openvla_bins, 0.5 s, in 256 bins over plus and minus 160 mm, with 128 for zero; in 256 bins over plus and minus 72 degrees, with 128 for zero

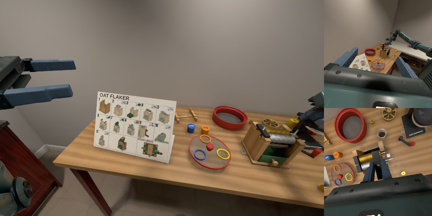R 564 39 476, 4 55 84, 97 17 -15, 19. L -190 -63 244, 90 -19 40, 43 60 -68, 110. Base. Camera 1436, 0 -83 -56

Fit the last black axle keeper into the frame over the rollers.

143 144 151 124 124 122 1 128 128 128 128 128 128 255 128 128 128
